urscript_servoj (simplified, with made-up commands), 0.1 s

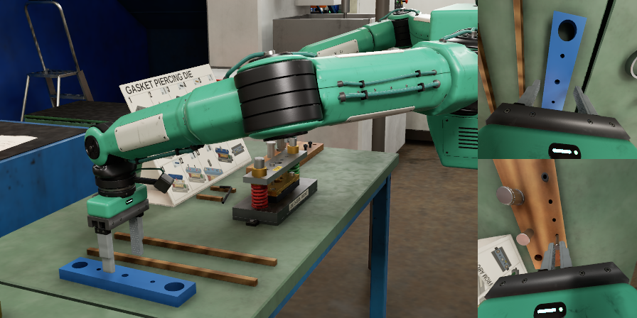R joints 95 52 -107 99 -89 77 -43, 597 -306 88, 0 0 -100, -100 0 0, 10. L joints 96 65 -113 86 -85 73 17, 599 505 57, 0 -1 -100, 4 100 -1, 70. Torso joints 653. Base. Camera -46 1349 513, 42 -87 -26, -90 -43 -3
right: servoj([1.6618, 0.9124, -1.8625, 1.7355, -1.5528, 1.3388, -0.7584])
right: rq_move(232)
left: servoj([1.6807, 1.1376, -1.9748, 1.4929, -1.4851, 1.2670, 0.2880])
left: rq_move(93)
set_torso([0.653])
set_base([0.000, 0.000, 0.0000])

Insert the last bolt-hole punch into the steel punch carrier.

right: servoj([1.7315, 0.8934, -1.8580, 1.7742, -1.5064, 1.3875, -0.7115])
right: rq_move(255)
left: servoj([1.6793, 1.1377, -1.9752, 1.4923, -1.4851, 1.2651, 0.2872])
